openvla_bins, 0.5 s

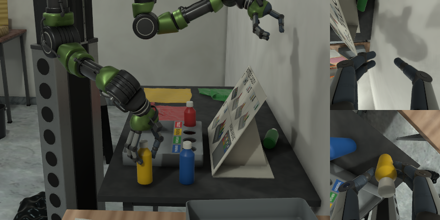R -59 136 1332, 1 95 31, -78 20 -59, 37, tips 0 -27 145, 12 26 147, -12 29 147. L 396 -285 1632, 36 82 -43, 93 -37 7, 41, tips 0 29 146, 12 -28 146, -12 -29 146. Base. Camera 654, 0 -95 -32

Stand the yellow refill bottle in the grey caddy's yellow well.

160 73 183 128 128 128 45 128 132 126 128 125 127 128 125 127 128 128 128 128 128 128 84 128 128 128 128 128 128 128 128 128 128 128 128
